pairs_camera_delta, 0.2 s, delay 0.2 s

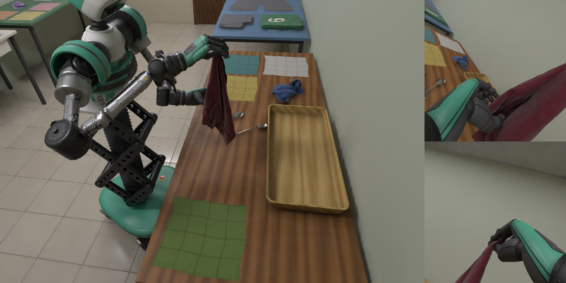R 34 -285 928, 85 10 52, 39 -79 -48, 0, tips 15 55 118, 24 53 125, 4 55 125, -12 49 122, -27 51 109. L 25 -148 1110, 80 50 -34, -59 55 -59, 36, tips 15 -21 124, 21 -73 126, 4 -73 125, -12 -73 121, -28 -75 109. Base. Camera 1680, -3 -75 -66

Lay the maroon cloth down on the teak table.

R: position x=+0 y=+0 z=+0 thumb thumb_x=+5 thumb_y=+20 thumb_z=-13 index index_x=-5 index_y=-19 index_z=-9 middle middle_x=+1 middle_y=-9 middle_z=-5 ring ring_x=+0 ring_y=+1 ring_z=+0 little little_x=+0 little_y=+0 little_z=+0 | L: position x=+0 y=+0 z=+0 grip=-8 thumb thumb_x=+0 thumb_y=-5 thumb_z=+0 index index_x=+0 index_y=+6 index_z=+0 middle middle_x=+0 middle_y=+5 middle_z=+0 ring ring_x=+0 ring_y=+4 ring_z=+0 little little_x=+0 little_y=+5 little_z=+0 | base forward=+0 left=+0 turn_left=+0.0
